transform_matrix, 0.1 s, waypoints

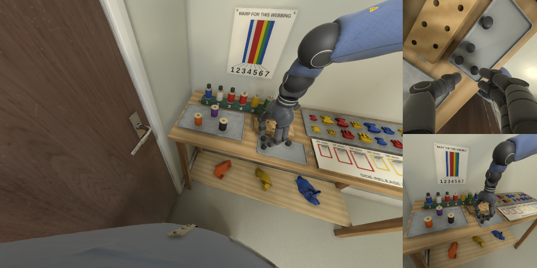R 582 -146 73, 0 0 -100, -82 -57 0, 35, tips 0 -29 177, 15 28 178, -15 29 178. Base. Camera 129 16 541, 63 19 -76, 28 -96 0
matrix: 0.572 -0.820 -0.002 0.582 -0.820 -0.572 0.004 -0.146 -0.005 0.000 -1.000 0.073; gripper: 0.035; thumb: 0.000 -0.029 0.177; index: 0.015 0.028 0.178; middle: -0.015 0.029 0.178
base: 0.000 0.000 0.000

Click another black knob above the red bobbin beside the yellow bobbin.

matrix: 0.584 -0.812 -0.011 0.575 -0.812 -0.584 0.002 -0.151 -0.008 0.008 -1.000 0.063; middle: -0.015 0.028 0.179
